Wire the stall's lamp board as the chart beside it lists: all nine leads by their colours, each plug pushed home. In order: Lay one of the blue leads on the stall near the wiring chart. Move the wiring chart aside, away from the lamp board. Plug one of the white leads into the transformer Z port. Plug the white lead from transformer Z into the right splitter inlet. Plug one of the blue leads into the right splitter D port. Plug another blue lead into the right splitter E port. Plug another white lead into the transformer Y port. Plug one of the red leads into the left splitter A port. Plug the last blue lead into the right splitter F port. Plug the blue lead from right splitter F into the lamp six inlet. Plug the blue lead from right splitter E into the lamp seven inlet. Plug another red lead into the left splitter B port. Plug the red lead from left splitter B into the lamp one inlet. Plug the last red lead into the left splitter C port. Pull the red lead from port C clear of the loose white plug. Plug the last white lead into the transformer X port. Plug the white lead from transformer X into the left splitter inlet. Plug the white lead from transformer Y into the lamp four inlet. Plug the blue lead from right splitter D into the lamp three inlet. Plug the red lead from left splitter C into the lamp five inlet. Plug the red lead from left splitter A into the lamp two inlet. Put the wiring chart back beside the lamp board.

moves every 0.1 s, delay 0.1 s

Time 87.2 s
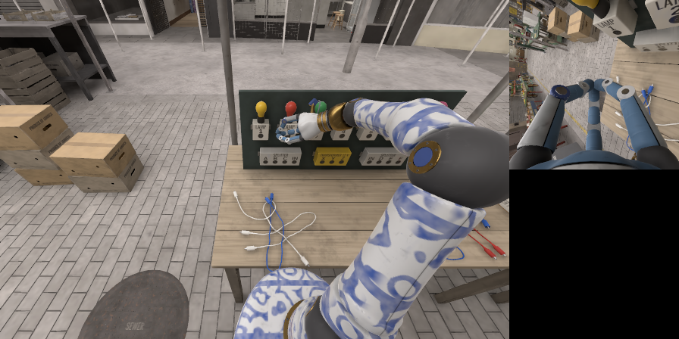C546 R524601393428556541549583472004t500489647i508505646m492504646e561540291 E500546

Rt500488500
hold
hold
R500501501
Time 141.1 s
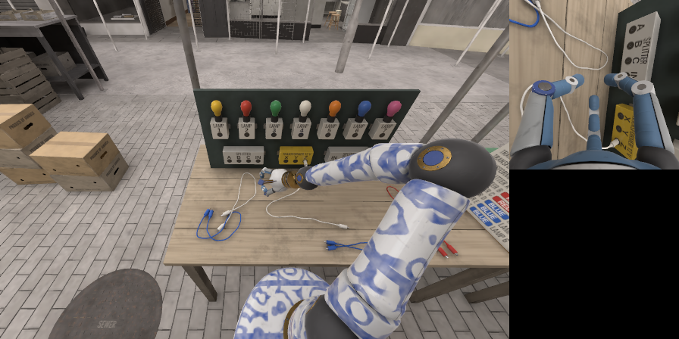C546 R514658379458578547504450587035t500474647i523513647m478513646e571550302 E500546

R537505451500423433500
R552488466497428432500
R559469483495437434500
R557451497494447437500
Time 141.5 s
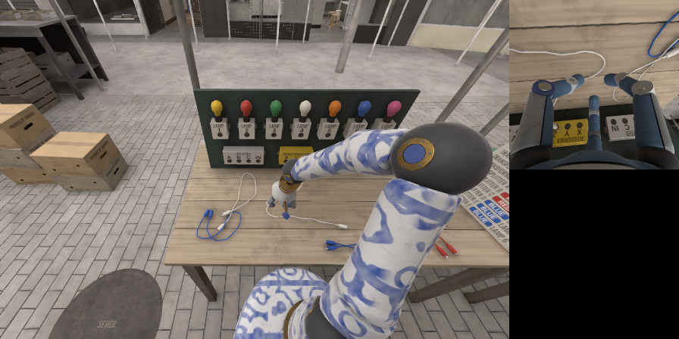C546 R532658361509596526404502528035t500474647i523513647m478513646e554540294 E500546

R548438506495457441500
R536433510496466446500
R525434510497475454500
R516442508498483462500
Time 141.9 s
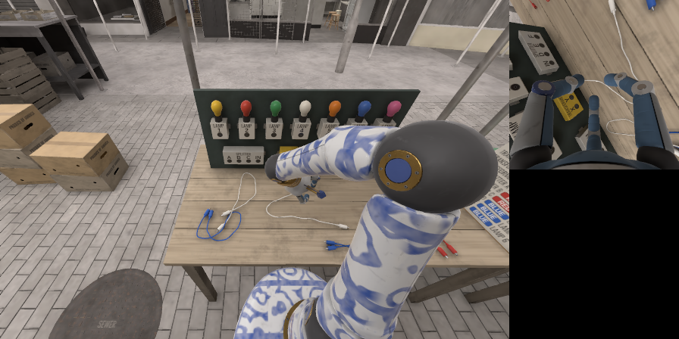C546 R552629364562566542441575471035t500474647i523513647m478513646e543535283 E500546

R509454505499489471500
R504469503500493481500
R502485501500497491500
R501495500
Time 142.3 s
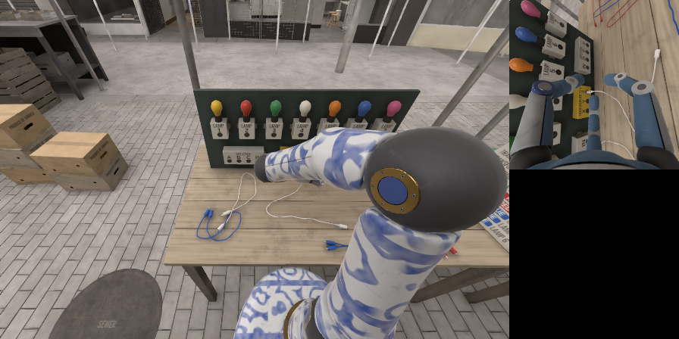C546 R555614366573547550468588464035t500474647i523513647m478513646e540534280 E500546

R500499500501500499500
hold
hold
R501502500
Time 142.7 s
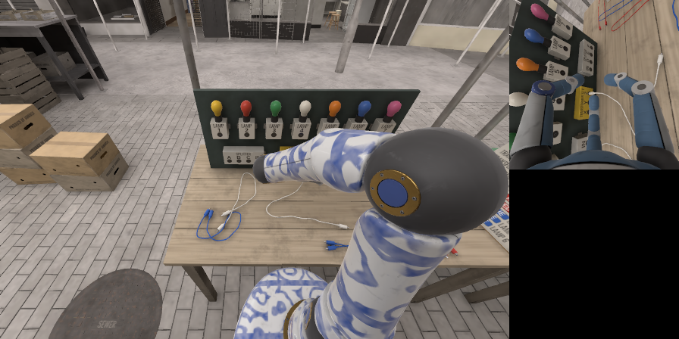C546 R555614365574546550469588465035t500474647i523513647m478513646e540534280 E500546

R502507500498502502500
R504517498496505505500e501503510
R507529496493508508500e501505517
R509540494491510511500e502507524
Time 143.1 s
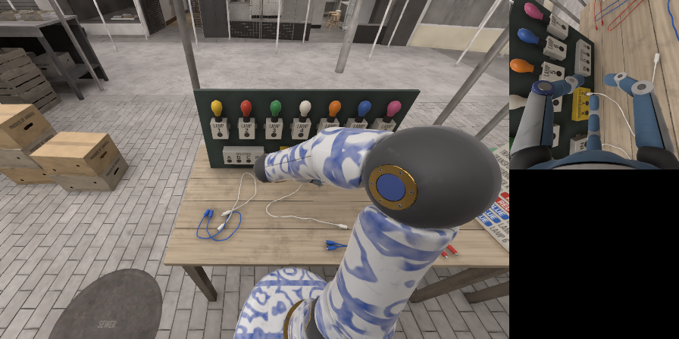C546 R556621364573553543461584463035t500474647i523513647m478513646e540535284 E500546

R510550491489514513500e502511530
R510557487488517513500e498515536
R509561483487519512500e493519539
R509561480488521511500e488522541
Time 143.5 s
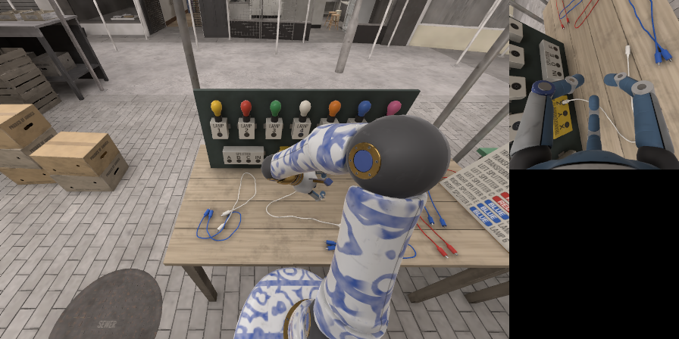C546 R560641360570568520442571461035t500474647i523513647m478513646e539541299 E500546

R510560479489523508500e482526542
R512555480492523504500e475529540
R514547483495523500500e469531536
R518538487499521497500e465532530
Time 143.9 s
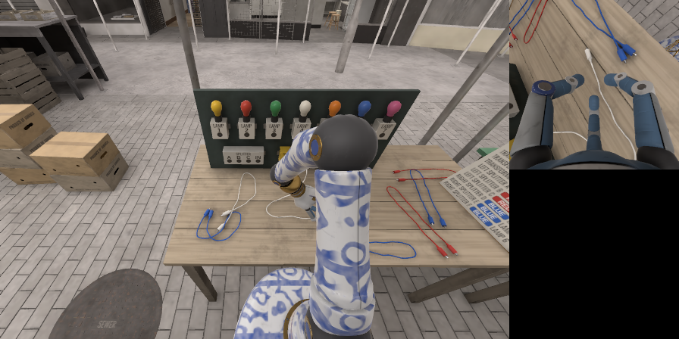C546 R565666350565575488425561475035t500474647i523513647m478513646e529553316 E500546

R521528494503519494500e462532524
R522519501506516491500e461532518
R521510507509513490500e461530512
R519503512511509490500e463527506
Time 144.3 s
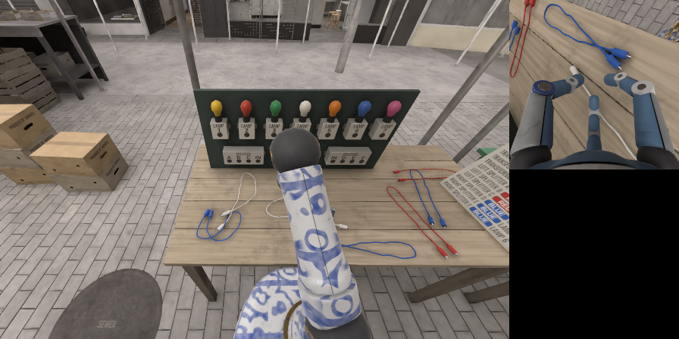C546 R574677349567570474428569501035t500474647i523513647m478513646e514566324 E500546

R516497515511506491500e468523502
R513495515510504492500e474519500
R509494513508502493500e480514499
R505495509e487509499
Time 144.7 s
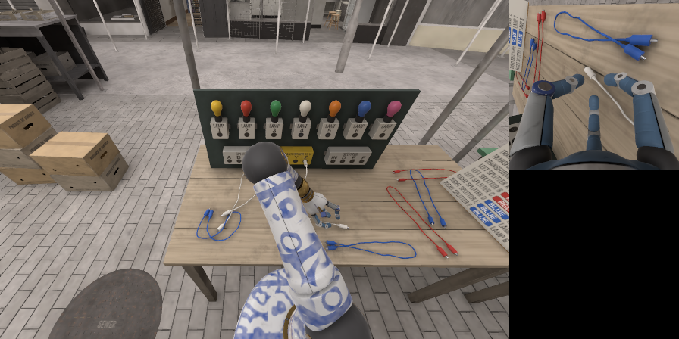C546 R580675355572566478436575515035t500474647i523513647m478513646e503574325 E500546

R502498504502500498500e493504499
hold
hold
R511508496
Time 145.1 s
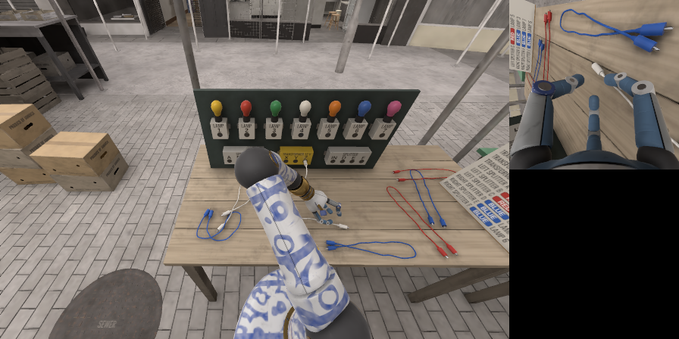C546 R580675357574564480438577517035t500474647i523513647m478513646e501576324 E500546

R523515493
R530519491500501500500
R528517492
R517511495
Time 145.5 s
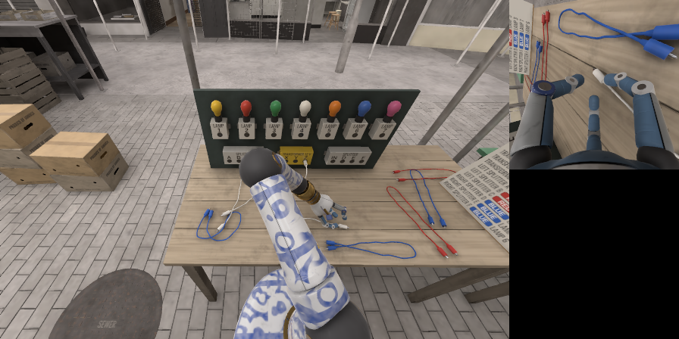C546 R590681354574564479438577518035t500474647i523513647m478513646e506581330 E500546

R506504498
hold
hold
R502504499
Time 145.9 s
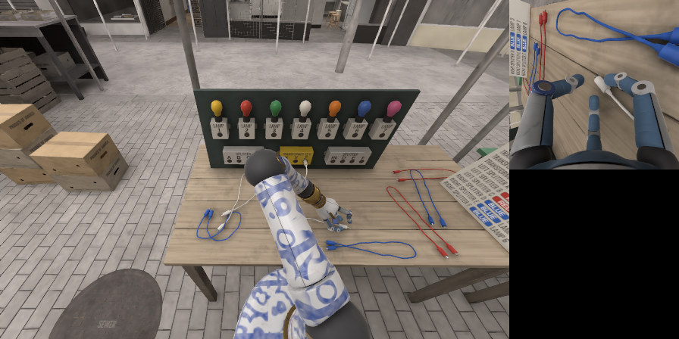C546 R593683353574564479438577518035t500474647i523513647m478513646e506582330 E500546

R504509498
R504512499
R502512500
R500511500
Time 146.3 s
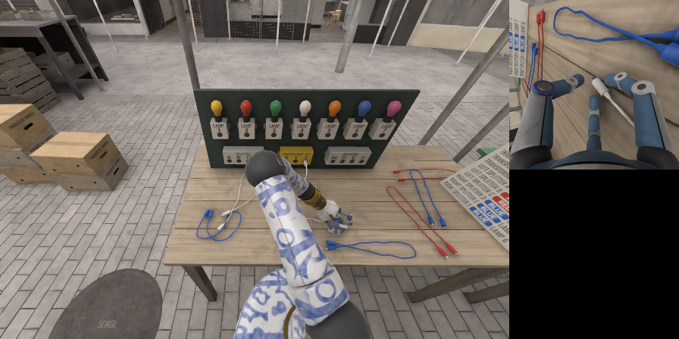C546 R594686353574564479438577518035t500474647i523513647m478513646e507585332 E500546

R500510499
R501509499t500503500i498502501m502503501
Rt500505500i496504502m504504502
Rt500505500i496505502m504505502
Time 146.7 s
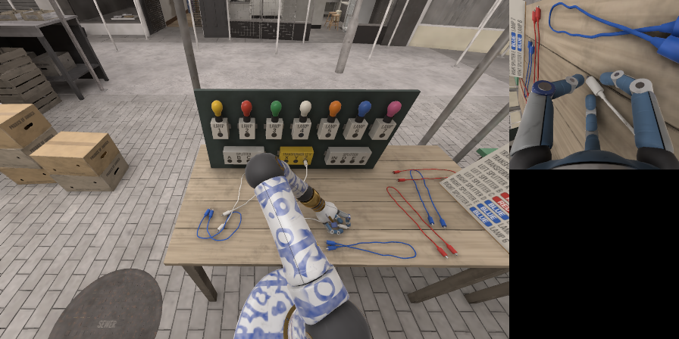C545 R593689353574564479438577518028t500477647i521504645m479504645e507587333 E500546

Rt500505500i495505502m504505502
Rt500505500i495505502m505505502
Rt500505500i495505502m505505502
Rt500505500i495505502m505505502
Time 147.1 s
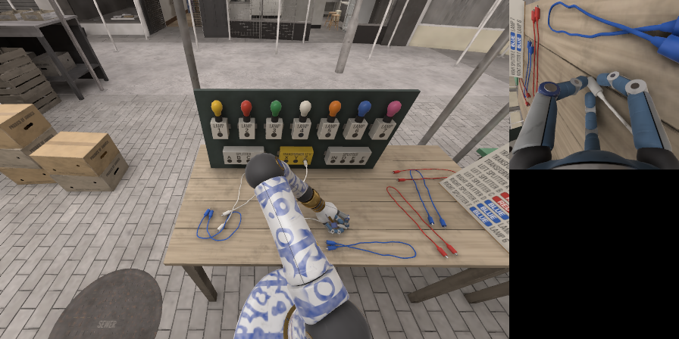C546 R593689353574564479438577518018t500483647i516502645m483502645e507587333 E500546

Rt500500499i494504501m505505501
Ri494504501m506504501
Rt500503499i497505500m503505500
Rt500508498i494503498m506504499
Rm506503498
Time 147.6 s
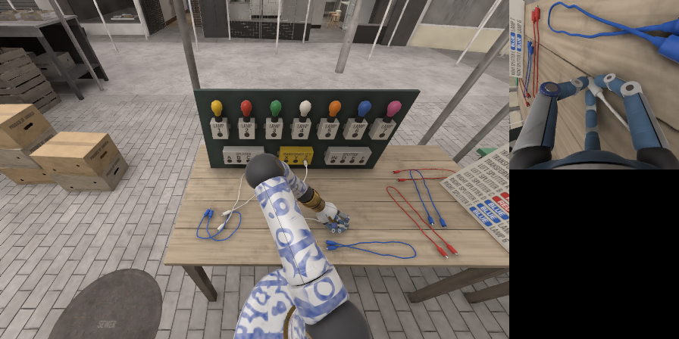C546 R594689353574564479438577518015t500483647i514501646m485501646e507587333 E500546

R501501499t500506498
R501495500i494502498
R501486500
R501473500i494499498m506499498
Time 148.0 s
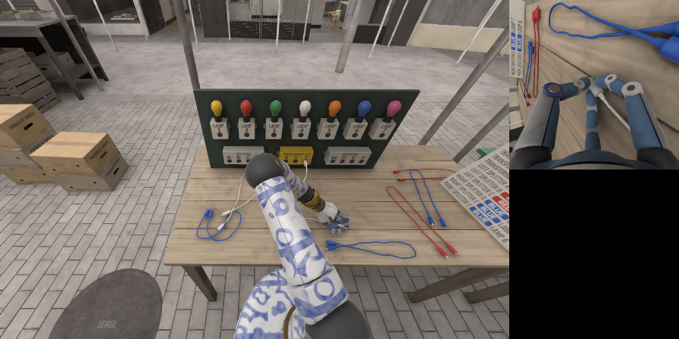C546 R594688353574564479438577518012t500487646i514504646m486505646e507585332 E500546

R500463500
R500460500i493498497m507498497
R500459500
R500459500e501473482
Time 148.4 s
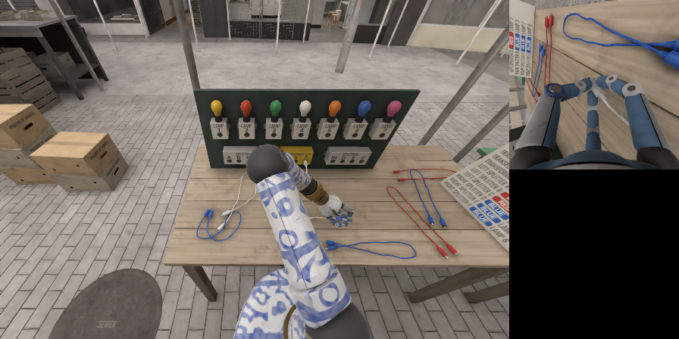C546 R594671353574565479438576518012t500488646i514505646m486505646e508572326 E500546

R500462500
R500476500t500501500
hold
R500499501
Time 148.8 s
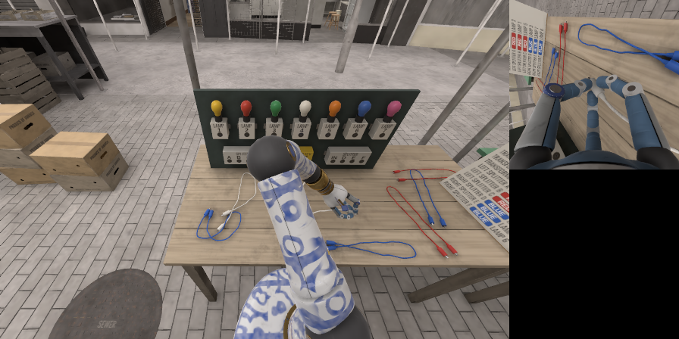C546 R594660352573565479438576518012t500488646i514505646m486505646e509565321 E500546

hold
hold
hold
hold
R502501503500499500500
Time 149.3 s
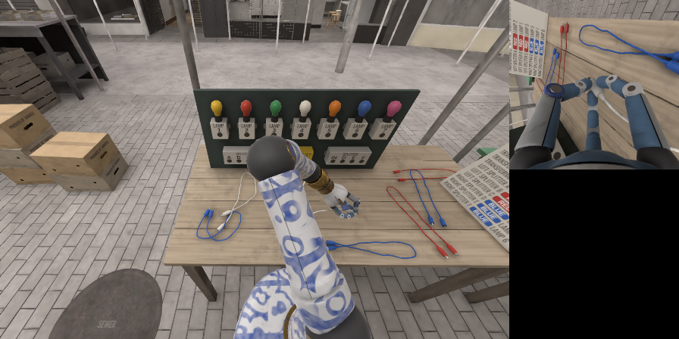C546 R594660353574564479438577518012t500488646i514505646m486505646e509565321 E500546

R506504510500494500500
R512507521500488500500
R517510530500482499500m507497497e497515510
R519511538500477499500e494520512
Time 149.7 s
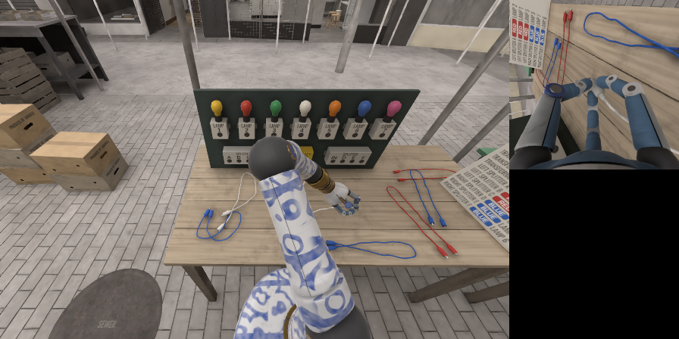C546 R598663361576564490437577508012t500488646i513505646m486505646e509569324 E500546

R519511544500472499500e493523512
R518511547501469499500e493526513
R516510547501467499500e492528513
R512508546502466499500m507498497
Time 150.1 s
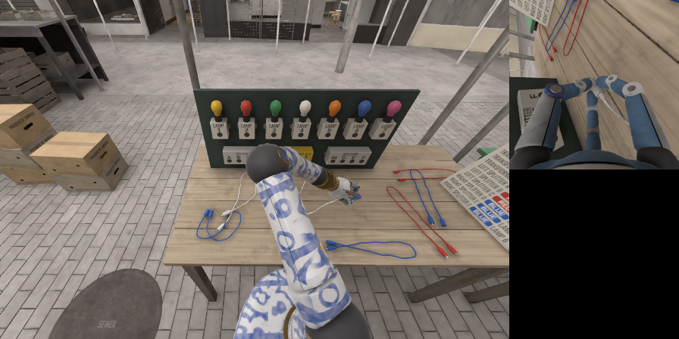C546 R606668381575563521440578482012t500488646i513504646m486504646e507579329 E500546

R509506546502464499500e500527513
R505505544502461499500e515518514
R501503541502460499500e533501512
R498500536503461499500e551485508
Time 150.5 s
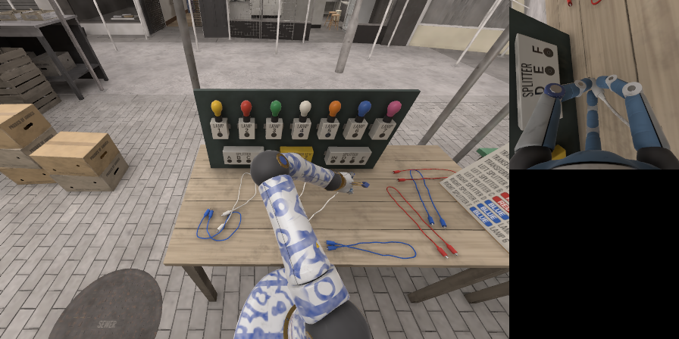C546 R607670400555561557458579455012t500488646i513504646m486504646e514585335 E500546

R495497530503462500500e560479504
R492493523503463500500e560478499
R490491517502466500500e553484497
R490491511502471500500e542490496
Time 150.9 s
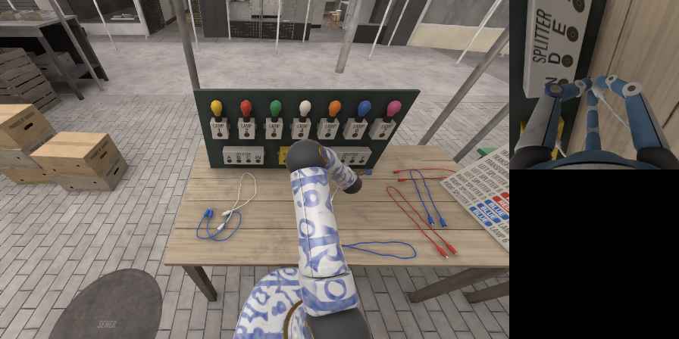C546 R602668411517559579489581442012t500488646i513504646m486504646e536577335 E500546

R492493506501477501500
R494494502501484501500
R496496500501490501500
hold
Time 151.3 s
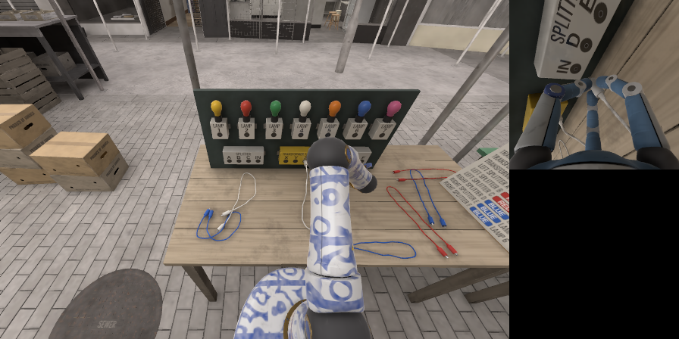C546 R600666412502558581499582442012t500488646i513504646m486504646e544576334 E500546

hold
R500499499
R500494493
R500488486
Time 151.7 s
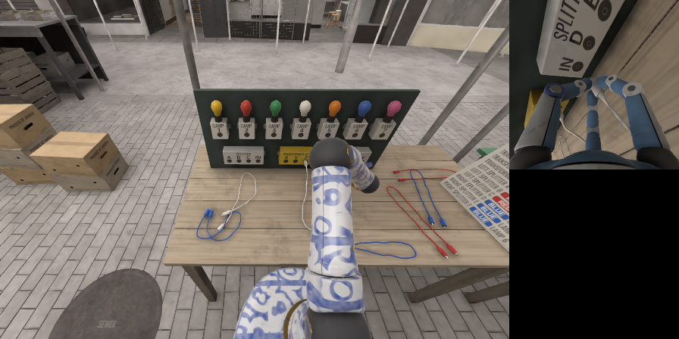C546 R600665411501558582500582442012t500488646i513504646m486504646e544575334 E500546

R500485483
R500485484
R500491490
hold
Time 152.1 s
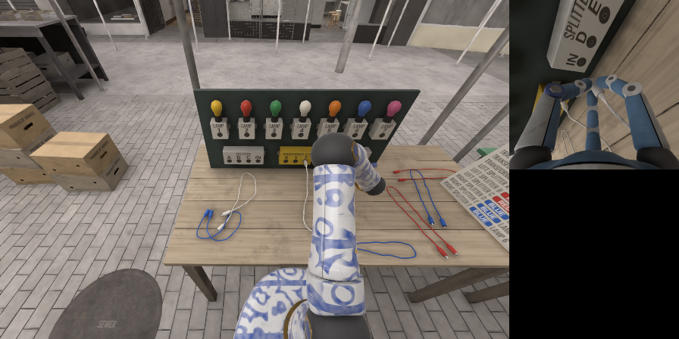C546 R600660405501558582500582442012t500488646i513504646m486504646e544570331 E500546

hold
Rm507499497
hold
R501500499
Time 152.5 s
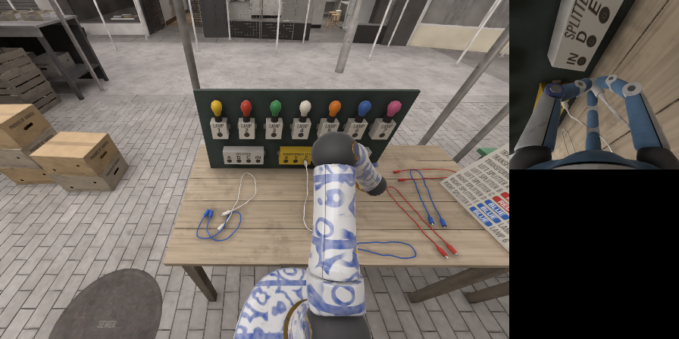C546 R600660405500558582500582442012t500488646i513504646m486505646e544569330 E500546

R510507493499500500500m507498497
R527521480496500500500e515518509
R540534468494500500500e523529514
R536533467494500500500e523528512
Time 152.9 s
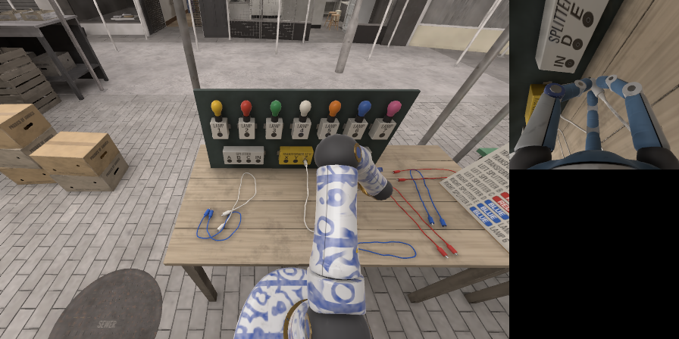C546 R609667398501562579500579438012t500488646i513504646m486505646e549576334 E500546

R520519479496500500500e514516506
hold
R500500499
hold
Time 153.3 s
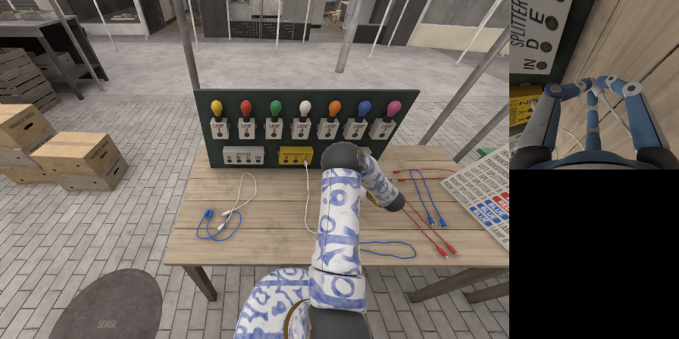C546 R614672392500564577500577436012t500488646i513504646m486505646e553580335 E500546

R500500500
R500509500
R500520500
R500528500
R500530499
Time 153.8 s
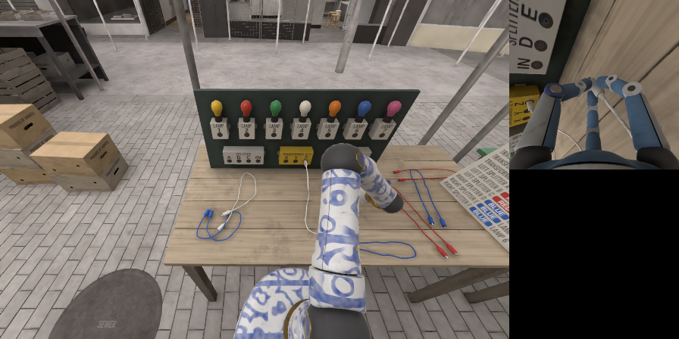C546 R614678392500564576500576436012t500488646i513504646m486505646e554585337 E500546

R500526499
R500519499i494498497m506498497
R500511500t500501500i497499499m503499499
R500505500t500499500i500501500m500501500
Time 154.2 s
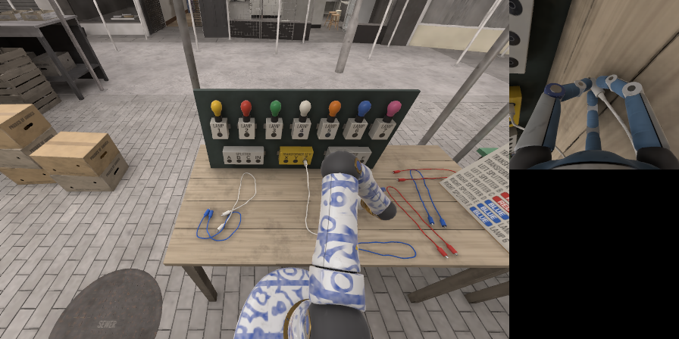C546 R614688392500564577500577436012t500488646i514504646m486505646e556591339 E500546

Ri501501500m499501500
Rt500498500i502501500m499501500
Rt500497500i502502500m498502500
Rt500495500i504503500m496503500
